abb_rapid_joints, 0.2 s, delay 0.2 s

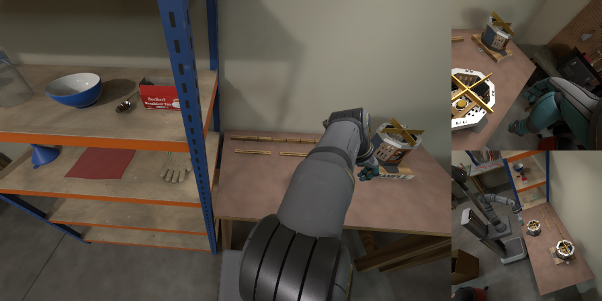R joints -106 27 -131 121 -12 60 69, 346 -159 243, 4 2 -100, 1 -100 -2, 53, tips 13 6 105, 18 72 105, 4 72 105. Torso joints 516. Base. Camera 18 166 668, 68 6 -73, 9 -100 0
MoveAbsJ [-105.5,27.4,-131.1,120.5,-12.4,59.9,69.3], vmax, fine, tool0;
g_MoveTo 53.0;
Set_thumb [12.5,6.5,104.7];
Set_index [17.6,72.0,105.4];
Set_middle [3.7,72.3,105.1];
Set_torso [516.0];
Set_base [0.0,0.0,0.0];

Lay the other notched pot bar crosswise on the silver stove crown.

MoveAbsJ [-105.2,27.1,-130.9,120.6,-12.7,59.7,69.4], vmax, fine, tool0;
Set_thumb [12.6,6.6,104.7];
Set_index [17.7,72.2,105.4];
Set_middle [3.8,72.4,105.0];
Set_base [-0.2,0.1,0.0];
